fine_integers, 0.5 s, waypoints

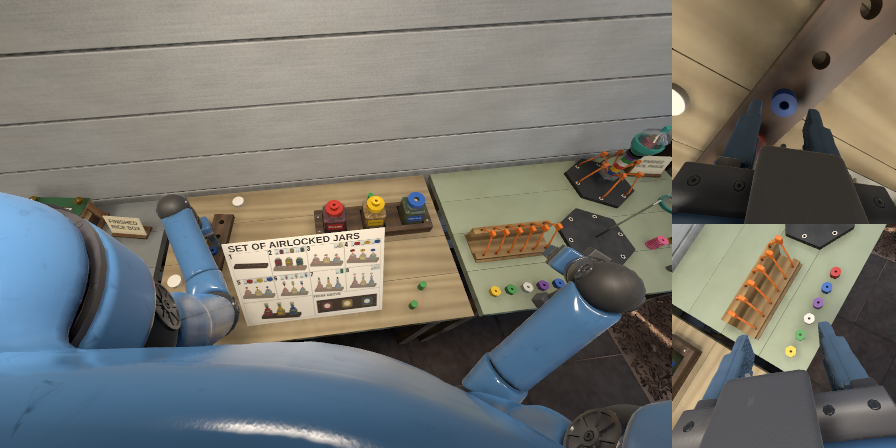R 447 -428 317, 58 -34 -74, -52 -86 -1, 68. L 380 522 69, 0 0 -100, 67 -74 0, 44. Base. Camera 95 16 887, 49 12 -86, 24 -97 0
44656,-42835,31655,26735,-7493,10305,6775,38000,52160,6869,29310,11262,-54,4397,0,0,0

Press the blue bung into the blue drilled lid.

44650,-42844,31655,26735,-7495,10307,6833,38100,52182,3752,29318,11260,-33,4396,-3,5,2
